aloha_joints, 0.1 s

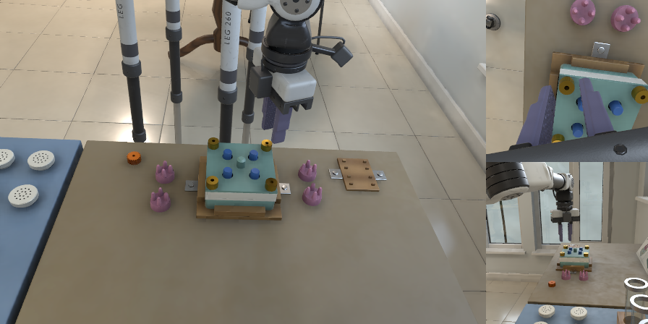R joints 2 109 -89 106 -71 86 151, 527 385 97, -1 1 -100, 74 68 0, 26. Torso joints 515. Base. Camera 1017 473 489, -70 -19 -69, -34 94 8
[0.029, 1.900, -1.546, 1.846, -1.243, 1.496, 2.637, 0.24, 0.515, 0.000, 0.000, 0.000]

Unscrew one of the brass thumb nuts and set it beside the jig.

[0.044, 1.902, -1.546, 1.853, -1.238, 1.497, 2.649, 0.24, 0.515, 0.000, 0.000, 0.000]
